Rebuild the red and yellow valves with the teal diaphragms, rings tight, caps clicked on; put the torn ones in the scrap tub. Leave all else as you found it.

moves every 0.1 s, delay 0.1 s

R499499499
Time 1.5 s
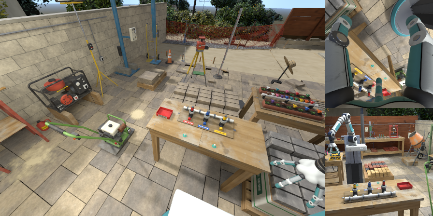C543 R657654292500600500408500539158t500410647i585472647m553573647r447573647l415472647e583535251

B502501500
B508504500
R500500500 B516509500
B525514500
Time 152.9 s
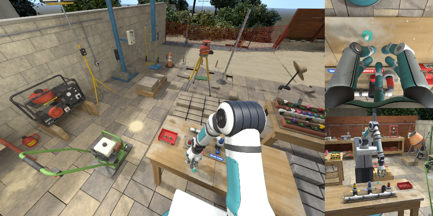C543 R561721342499600500478499598031t500477647i522493646m514519647r486519647l478493647e560563306

R515507479
R507505489
R502502495
hold
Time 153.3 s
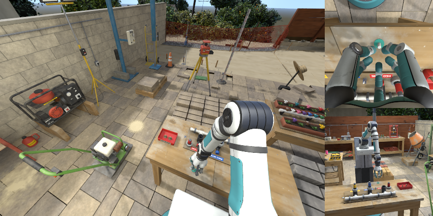C543 R566723334499600500478500598031t500477647i522493646m514519647r486519647l478493647e565563306

hold
R501508502
R502518504
R501527503
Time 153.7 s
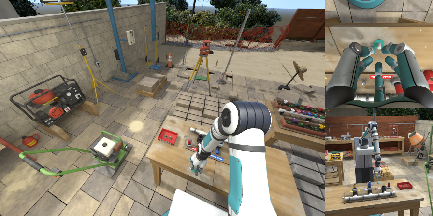C543 R566726335500600500478500598031t500477647i522493646m514519647r486519647l478493647e565564307

R501532501t500502500i499500500m499498500r501499500l502501500
R500528498t500506500i496501500m497495500r503496500l505502500
R500520498t500509500i492503500m495493500r505493500l508503500
R500509499t500510500i490503500m493491500r507491500l510503500
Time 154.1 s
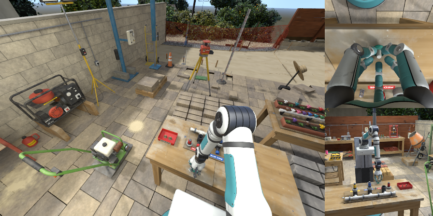C543 R566738335500600500478500598025t500480647i520493647m512516647r487517647l480494647e565575314

R501503498t500506500i495502500m496495500r503495500l506502500
R501499499t500504499i495502499m497496499r504495499l506502499
Rt500503498i497501498m497496497r502497497l504501497
Rt500506496i492502495m494492494r505493495l508502495
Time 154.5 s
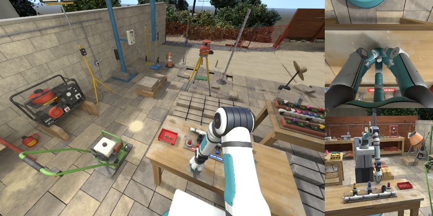C543 R567740335500600500478500598010t500488647i513496646m508511647r492511647l488496647e566577316

Rt500509495i489503493m492489492r507490493l511503493
Ri489504494m492489492l512504493
hold
Rt500509495m492489492r507490493
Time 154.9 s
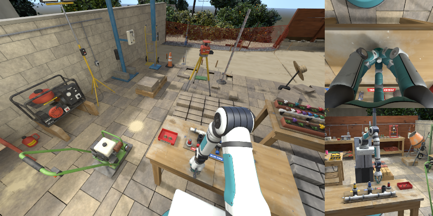C543 R567740335500600500478500598007t500489646i511496645m507510646r493510646l489496646e565577316

Ri490504494l512504493
R501498499i489504493m491488491
R501491500r508489492l513504492
R502482504t500510494
R507475516i488504493m491487491l513505492
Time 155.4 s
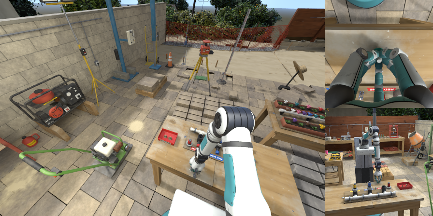C543 R567739336500600500478500598007t500489646i511497645m507510646r493510646l489496646e566576315

R512472528i488504492
R516471537m490487490r509488491l514505491
R517473542t500511494m490486490
R518474545i487504492
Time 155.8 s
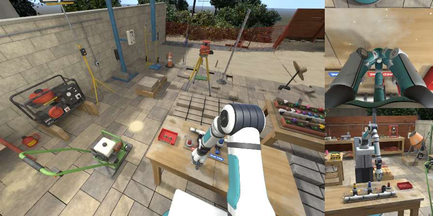C543 R571728347500600500478500598007t500489646i511497645m507509646r493510646l489497646e568569311

R518476546r509487491l515505491
R519478547t500511493i487505491m490486489r510487490l515505490
R519480547m489485489
R519482548
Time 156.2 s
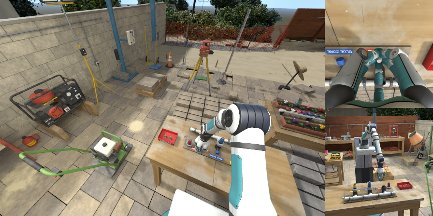C543 R579717367499600500478500598007t500489646i511497645m507509646r493509646l489497646e571570311

R520484547
R519488546
R517494541
R512502529
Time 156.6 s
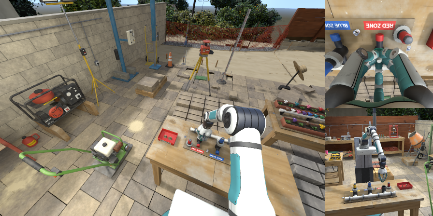C543 R587711388499600500478500598007t500489646i511497645m507509646r493510646l489497646e574578315

R507506516
R503505506
hold
hold
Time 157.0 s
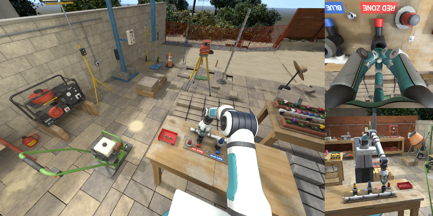C543 R590713397500600500478500598007t500489646i511497645m507509646r493510646l489497646e575586318

hold
R501505499
R501512499
R500515499
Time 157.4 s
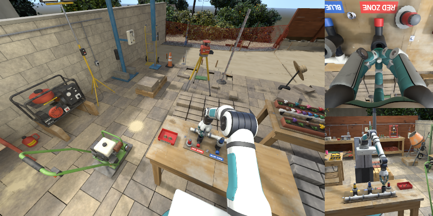C543 R591714397500600500478500598007t500489646i511497645m507509646r493510646l489497646e575587319

R500514499
R500513498
R501510498
R501506498
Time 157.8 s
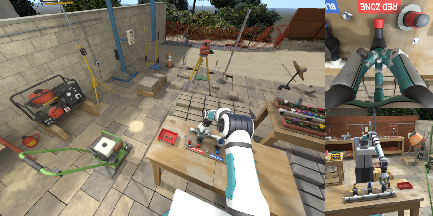C543 R590720397500600500478500598007t500489646i511497645m507509646r493510646l489497646e576592320

hold
hold
Rt500509495i490504494m491489491r507490493l511504493
Rt500503498i496501498m497496497r503496498l504502498
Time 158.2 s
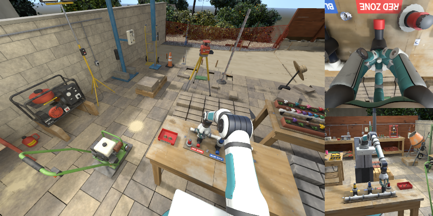C543 R591722397500600500478500598007t500489646i511497645m507509646r493510646l489497646e576593320

Rt500499500i501500500m501500500r500501500l499500500
hold
Rt500499500m500501500r500501500
Ri501500499r499500499l499500499
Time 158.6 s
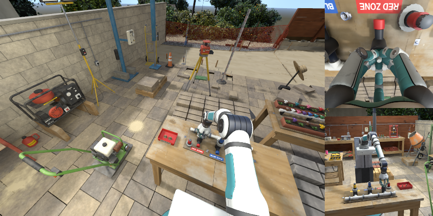C543 R591722397500600500478500598010t500488646i512496645m508511647r492511646l488496646e576593320

Rt500497499i503499499m501502499r498502499l497499499
Rt500494500i506498500m503505500r496504500l495498500
Ri505498501m504505500r497504501
Ri503499502l496498502
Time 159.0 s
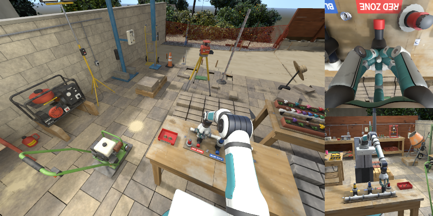C543 R591722397500600500478500598014t500485645i515495645m509512646r491512645l486496645e576593320

R500498498t500495502i502499502m503504501r497504502l495498502
R500491498m503504501r497505501
R501483498t500494501i503499500m503504501r497506501l494498501
R501477498t500493500i505498500m503504500r497505500l494498500
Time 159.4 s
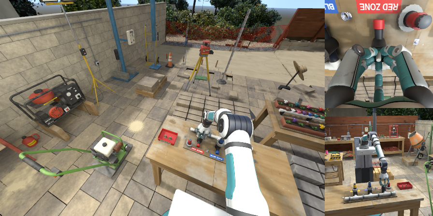C543 R590721397500600500478500598024t500480647i518494647m512516646r488516646l481494647e576592320

R502477496t500496500m502503500r498503500l496499500
R505485488i504499500r499501500
R509496477
R514506466i501500500
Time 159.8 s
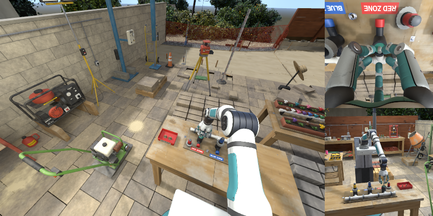C543 R591713395500600500478500598034t500475647i523492646m515520646r485520647l476492647e576585317

R517512459
R517515458
R515516462
R512515471
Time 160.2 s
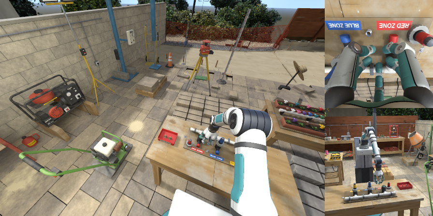C543 R598717379499600500478500598035t500475647i524492646m515520647r485520647l476492647e580578313

R507511481
R504506491
hold
hold
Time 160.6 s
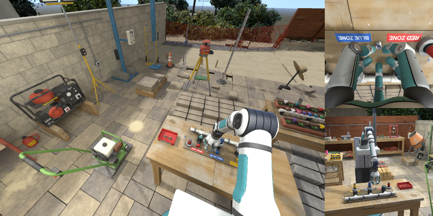C543 R601723371499600500478500598035t500475647i524492646m515520647r485520647l476492647e583578312

hold
R500507500
R501516501
R501525501
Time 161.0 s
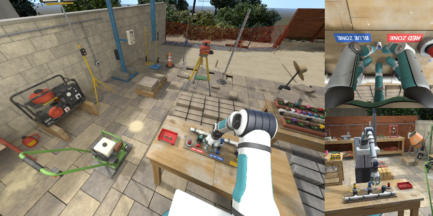C543 R601725371500600500478500598035t500475647i524492646m515520647r485520647l476492647e583579313

R501528500t500503500i499500500m499499500r501499500l502501500
R500525498t500506500i495501500m497496500r503496500l506502500
R500518499t500509500i492503500m495493500r505493500l509503500
R500509499t500506500i490503500m494491500r506491500l510503500
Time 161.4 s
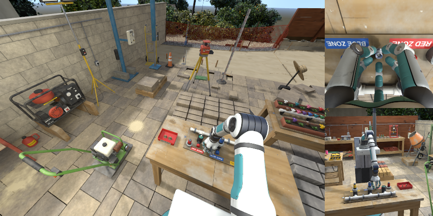C543 R601736371500600500478500598029t500479647i521493647m513518647r487518647l479493647e584588316

Rt500506500i495502500m497496500r503495500l506502500
Rt500505500i495502500m497495500r503495500l505502500
Rt500504498i495502497m497496497r503496497l506502497
Rt500509494i487504492m492489492r508489492l514504491
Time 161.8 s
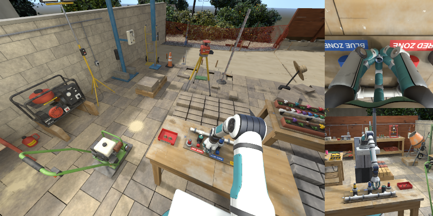C543 R601738372500600500478500598015t500485648i515495647m510513648r491513648l486496648e584590317

Rt500514491i480506487m487483486r512483486l520506486
Rt500514491i480506486r512483486l520506485
R501497499i480506487r512485488l519506487
R500490500
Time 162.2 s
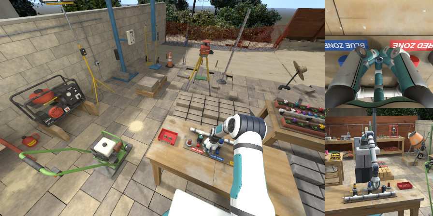C543 R601738372500600500478500598012t500486646i514496646m509511646r491511646l488496646e584590317

R498482503i480505487
R494473513m487484487
R491466523
R487462530
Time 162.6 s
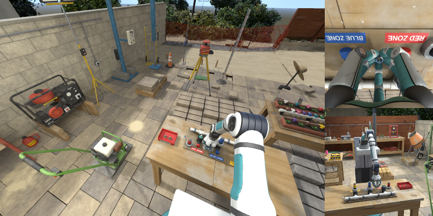C543 R599729376500600500478500598012t500486646i514496646m509511646r492511646l488496646e583586316

R485462534
R485465534
R486470532
R490482525r513486488l518507488
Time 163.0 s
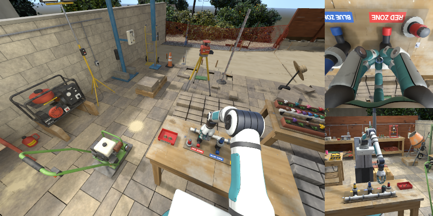C543 R593714390500600500478500598012t500486646i514496646m509511646r492511646l488496646e577582316

R493493516
R497499506
R500499501
hold
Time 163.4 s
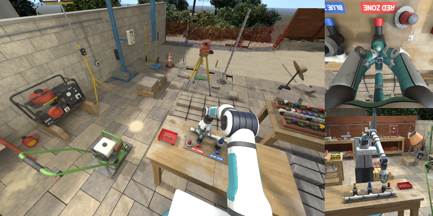C543 R590711397500600500478500598012t500486646i514496646m509511646r492511646l488496646e575585318

hold
R501506499
R501513499
R501518498
R501518499
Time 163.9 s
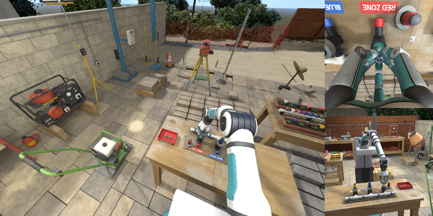C543 R591715397500600500478500598012t500486646i514496646m509511646r492511646l488496646e575587319

R501516499
R500512498m486484486r513487488l518505488
R500506498
hold
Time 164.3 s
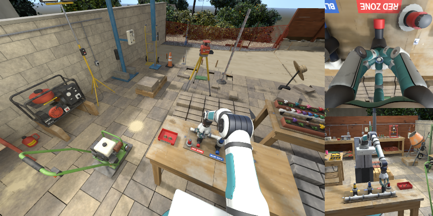C543 R591721397500600500478500598012t500486646i514496646m509511646r492511646l488496646e576592320

hold
Rt500510495i484504491m490488491r510490492l514505492
Rt500503498i494501497m496496497r503496497l505502497
Rt500499500i501500500m500501500r499500500l499500500
hold
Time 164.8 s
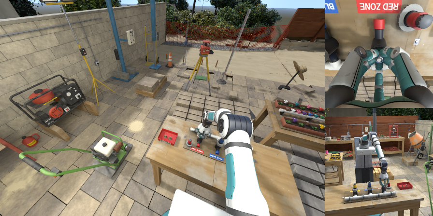C543 R591722397500600500478500598013t500486646i514496646m509512646r492512646l487496646e576592320

Rm500500499r500501500
Rt500499499i500500499m500500499l500500499
Rt500497499i502499499m502502499r499502499l498499499
Rt500494500i505498500m503504500r497504500l494498500
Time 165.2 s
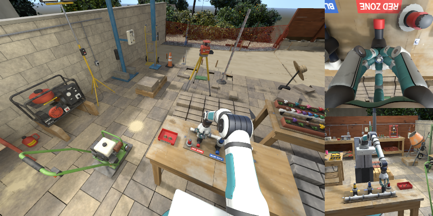C543 R591722397500600500478500598017t500484646i516496646m510513646r491513646l486496646e576592320

Ri505498500r497505500l494498500
Ri503498501r498503501
R501498498t500495502i502499501m501503501r498503501l496499501
R501489498t500492502i505498501m503505501r495506501l494498501
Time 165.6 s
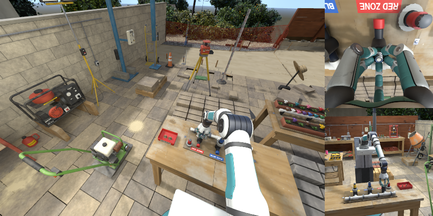C543 R591721397500600500478500598025t500480645i520494646m512517646r488517646l481494646e576592320

R500480499t500488501i508497500m505507501r494508501l492497501
R498476498t500492500i508497500m505506500l493497500
R493478495t500497499r497504500l495498500
R480483491
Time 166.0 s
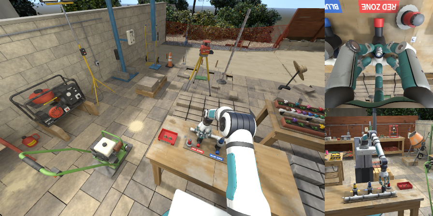C543 R590715397500600500478500598043t500469647i527491646m516523647r483524647l473491647e575587319

R466490487i501500500m501501500
R456496484
R454499483
R463502486
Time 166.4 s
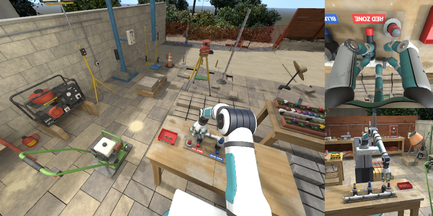C543 R577710392500600500478500598046t500469646i529490647m518525646r482525647l471490647e568580316

R476504490
R489503494
hold
hold
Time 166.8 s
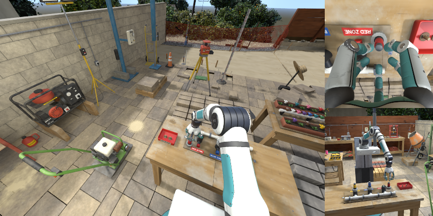C543 R566712388500600500478500598046t500469646i529490647m518525647r482525647l471490647e563577316

R501499499
R501501499
R501509499
R501519499
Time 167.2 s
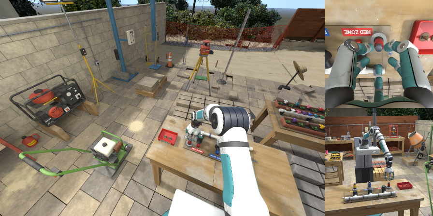C543 R566713388500600500478500598046t500469646i529490647m518525647r482525647l471490647e563577316

R501531499
R500537499t500501500i498501500m499499500r501498500l502501500
R500532498t500504500i495502500m497496500r503496500l505502500
R500521498t500508500i492503500m495493500r505493500l508503500
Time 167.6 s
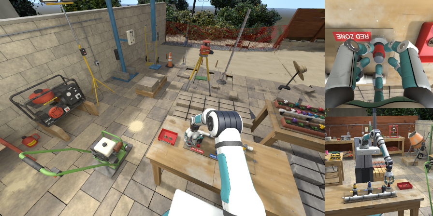C543 R566727388500600500478500598045t500470646i529491647m518524647r482525647l472491647e563586320

R501510498t500510500i490503500m493491500r506491500l510503500
Rt500504500i495501500m497496500r503496500l505502500
R501499499t500504501i495501500m497496500r503496500l505502500
Rt500503499i493502497m496495497r504495497l506502497
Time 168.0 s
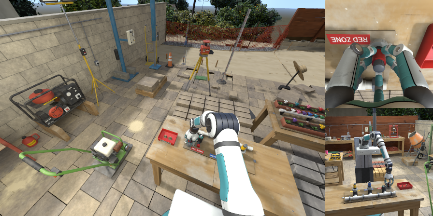C543 R566731388500600500478500598028t500478647i521493647m513518647r487518647l479493647e563591321

Rt500511494i483506490m489486490r511485490l517505490
Rt500518488i473509482m484478482r516478482l526508482
Rt500519488i472509480m483477481r517477481l527509481
R500496499
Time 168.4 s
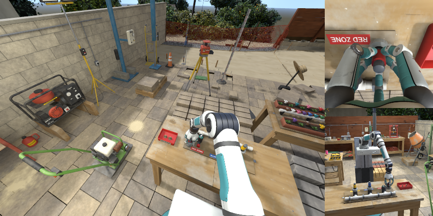C543 R566731388500600500478500598023t500480645i519494646m511516646r489516646l482493646e563591321

R500488499m484478482r515478482
R501477499i473507482l526510482
R506462501
R513452503
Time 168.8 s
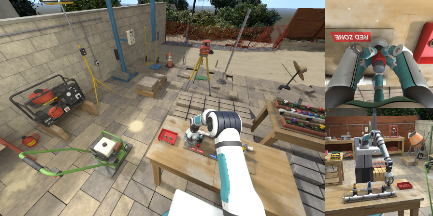C543 R566725388500600500478500598023t500480645i519495646m511516645r489516645l482494646e563587320

R523451507
R533457510
R541468513
R544478514
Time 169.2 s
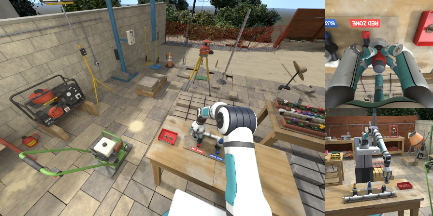C543 R577706392500600500478500598023t500480645i519494646m511516645r489516645l482494646e567577315

R536490511
R524498507
R511501502
hold
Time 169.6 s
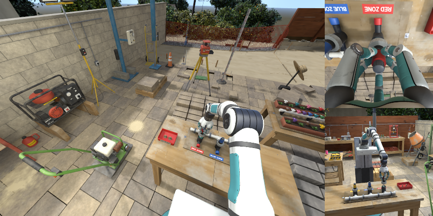C543 R590703397499600500478500598023t500480645i519494646m511516645r489516645l482494646e574579315

R501498499
Ri472506481r514477483l526511481
hold
hold
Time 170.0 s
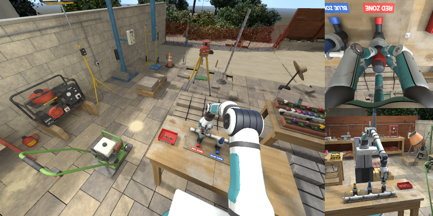C543 R591703397500600500478500598023t500480645i519494646m511515645r489516645l481494646e575580315

R500507498
R500515498
R500520498
R501519499
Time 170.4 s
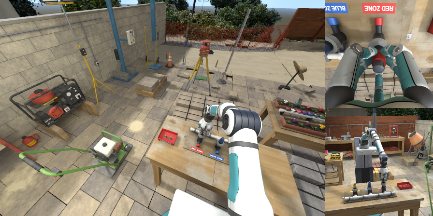C543 R590707397500600500478500598023t500480645i519494646m511515645r489516645l481494646e575582316

R501517499m485478483l526511482
R500513498
R500506498
hold
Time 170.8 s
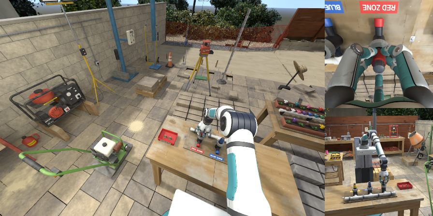C543 R590714397500600500478500598023t500480645i519494646m511515645r489516645l481494646e575587318

hold
R501499499
Rt500514492i478505487m488483488r511482488l520509487
Rt500505498i492502497m496494497r504494497l507503497
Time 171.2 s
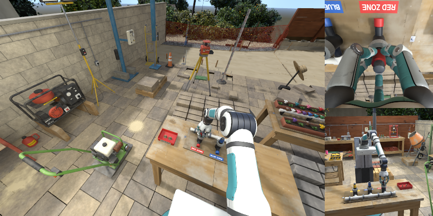C543 R591715397500600500478500598023t500480645i519494646m511515645r489516645l481494646e575587319

Rt500499500i501500500m501500500r499500500l500500501
Rl499500500
Rt500499499i500500499m500500499r500500499
Ri500500499m500500499r500500499l500500499
Rt500498499i502499499m501502499r499502499l498499499
Rt500497500r498502500l497499499
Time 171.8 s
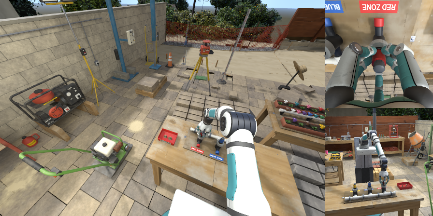C543 R591714397500600500478500598028t500478645i521493646m513517646r488518646l479493646e575588319

Rt500498500i502499500m501502500
Rt500499501i502499501m501502501
R500499499500497500500t500497501i504499501m503504501r498503501l496499501
R500499499500480500500t500493501i507498501m505506501r496506501l493498501
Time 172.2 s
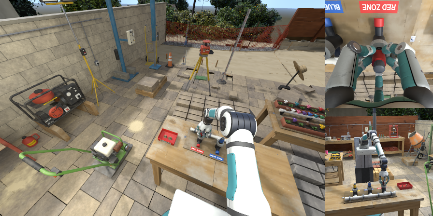C543 R591715397500600500478500598032t500475645i523492646m514519645r486520646l477492645e575588319

R500499498500462500500t500490501i509497500m506508501r494508501l490497501
R501499498500453500500t500489500i511496500m507509500r493510500l489497500
R501499499500451500500t500490500i510497500m506509500r493509500l490497500
R501499499500451500500
